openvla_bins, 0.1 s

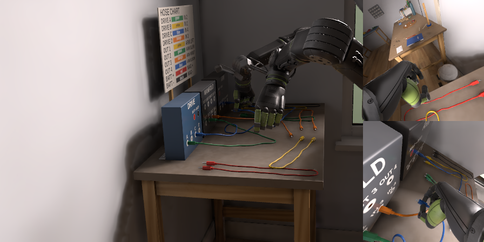R 232 -35 1817, -15 98 15, 37 -9 93, 0, tips 18 35 106, 19 57 108, 7 45 63, -10 43 56, -22 42 50. L 218 31 1251, -15 93 33, 31 -27 91, 9, tips 18 -30 107, 18 -64 108, 7 -43 74, -10 -40 66, -21 -39 59. Base. Camera 504, -7 -96 -26

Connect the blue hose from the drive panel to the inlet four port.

126 131 130 128 124 129 0 128 128 128 128 128 128 128 128 128 128 128 128 128 128 128 128 128 128 128 128 128 24 128 128 128 128 128 128 128 128 128 128 128 128 128 128 128 128 128 128
